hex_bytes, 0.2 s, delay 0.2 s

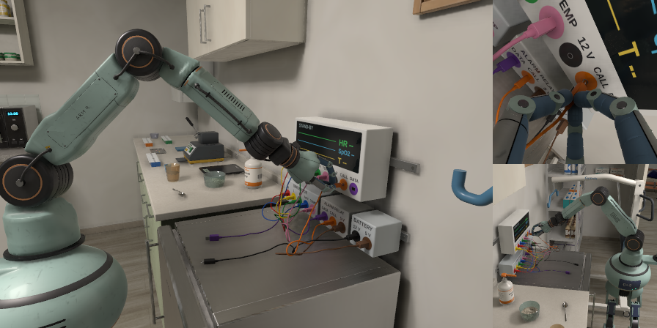R 239 268 843, 78 54 31, 57 -42 -70, 5, tips 0 -12 146, 7 4 144, -11 7 146. Base. Camera 483, 0 24 97, 100 0 0

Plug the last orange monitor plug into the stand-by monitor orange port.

81A81482E800800800FEF800800800800800800800800800800800800
